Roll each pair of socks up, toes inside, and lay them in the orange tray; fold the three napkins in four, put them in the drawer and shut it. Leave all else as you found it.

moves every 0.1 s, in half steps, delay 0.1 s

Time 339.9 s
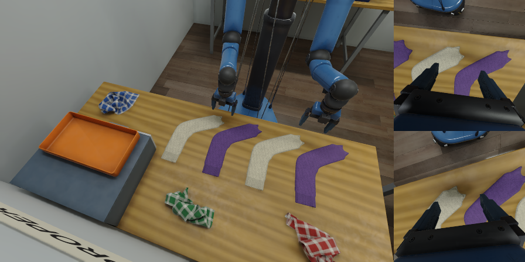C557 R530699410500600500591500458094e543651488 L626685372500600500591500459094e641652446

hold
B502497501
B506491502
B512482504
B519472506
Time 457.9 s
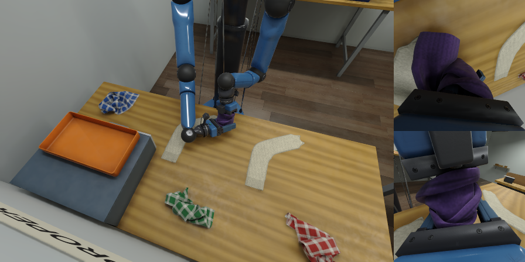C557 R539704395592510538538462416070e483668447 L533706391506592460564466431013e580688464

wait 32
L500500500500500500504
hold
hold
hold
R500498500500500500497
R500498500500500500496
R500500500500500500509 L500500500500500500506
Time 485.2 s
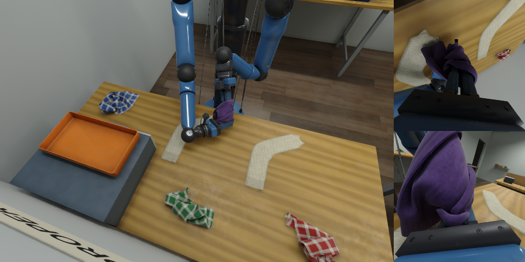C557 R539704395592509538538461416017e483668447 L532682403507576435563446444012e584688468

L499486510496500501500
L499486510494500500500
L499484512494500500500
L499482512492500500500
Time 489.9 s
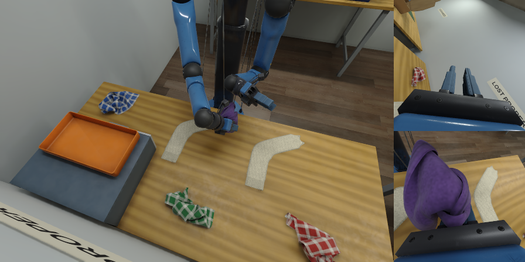C557 R540692377561574527575457449017e492661439 L568639366552472419442419491022e585688469

R495498476483498514500 L517488484504488466500
R495496476485498515500 L517488484506488466500
R495496476483498514500 L519490485507488467500
R495496476484498512500 L519492485507488469503
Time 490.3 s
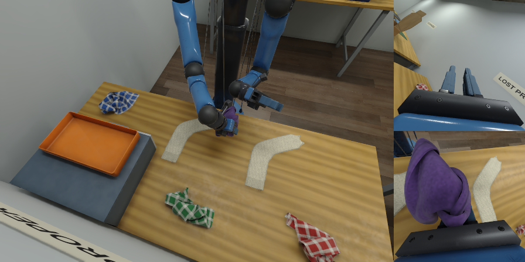C557 R539692372552583518580459455017e494659438 L572637362550462423424437482022e585688469

R495496476484498512500 L517496484507488467500
R495494476483500514500 L515496484507488467500
R493492475483500514500 L515498484509488467500
R493492475485500515500 L517498484509488467500
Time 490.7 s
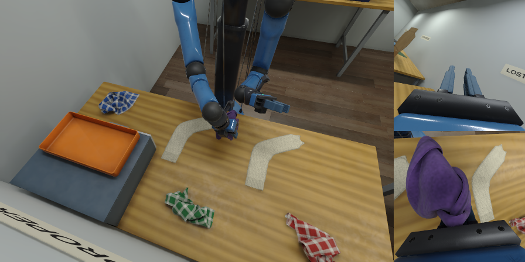C557 R538691366544589508584462461017e496658438 L576635358547454425413459471025e584688469

R493490475485500515500 L517502484509488467500
R493490475484500512500 L515504484511488468500
R493490475484500512500 L516506482511488468500
R493490479487500511500 L516508482511488470500
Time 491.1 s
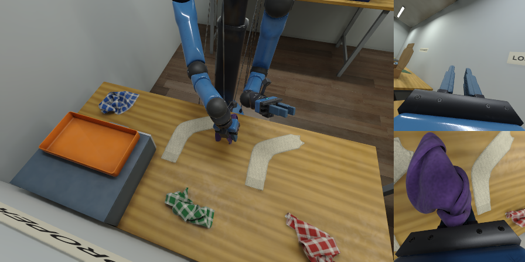C557 R536689360535594497587466465017e498657437 L580636355542449425409484461025e584688470

R494490484489500509500 L517510484513488470500
R496492486491500508500 L517510484513486468500
R498494491494500505500 L520514483513486468500
R499496496495500503500 L520516483515488469503
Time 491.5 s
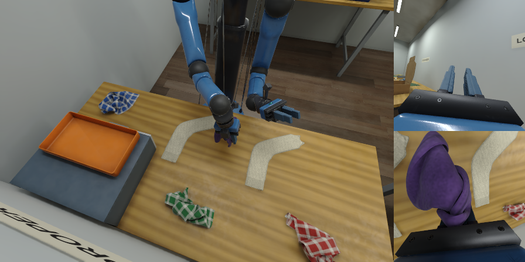C557 R535687356528595489590470467017e499656437 L583638351536447424413510451025e584688470

L520518483515488469500
R500498500500500500500 L520518483515488471500
L521520483515488471500
L523524484517488471500
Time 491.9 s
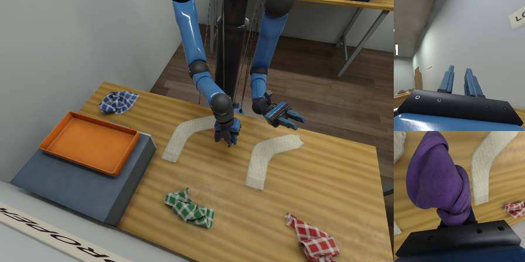C557 R535687356527595487590470468017e500656437 L588642347531447421423535446028e584688470

L523526484518488472500
L523526484517488470500
L525528484517488470500
L527532485518488472500
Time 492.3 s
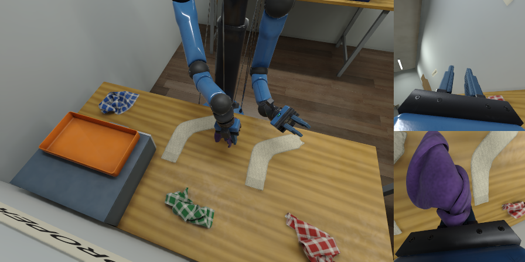C557 R535687356527595487590470468017e499656437 L593647343527451417439558446028e584688470

L529534485520488473500
L531534488520488473503
L528532489517490476500
L524528490514492479500
